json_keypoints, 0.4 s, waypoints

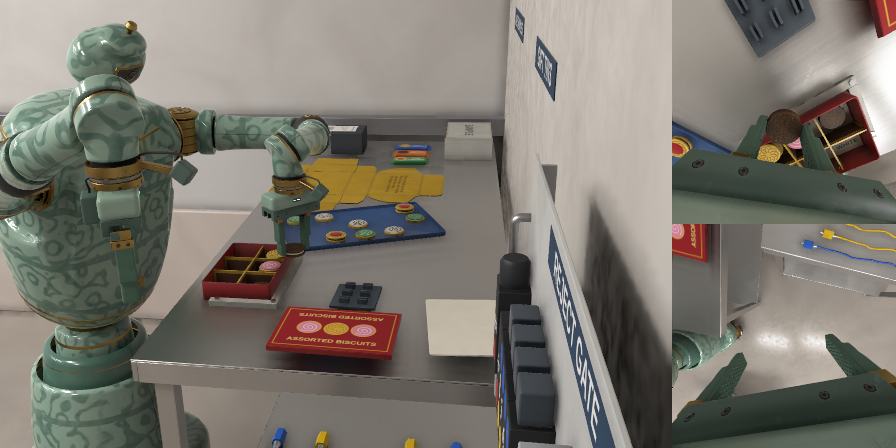R 641 -437 269, 0 1 -100, 71 -70 -1, 110. L 519 114 81, 0 0 -100, -41 -91 -1, 46. Base. Camera 1315 -1042 651, -48 80 -35, 86 50 -3
{"right": {"points": [641.2, -438.2, 388.7, 594.8, -391.8, 269.0, 687.5, -482.8, 268.3]}, "left": {"points": [518.4, 113.1, 201.4, 505.1, 83.6, 81.3, 532.4, 143.5, 81.6]}, "base": [0.0, 0.0, 0.000]}

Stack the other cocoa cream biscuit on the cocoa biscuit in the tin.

{"right": {"points": [641.1, -438.4, 388.6, 594.7, -391.9, 269.0, 687.4, -483.0, 268.2]}, "left": {"points": [493.7, 32.2, 193.4, 480.7, 3.3, 73.4, 507.1, 61.0, 73.4]}, "base": [-0.1, 0.0, 0.000]}
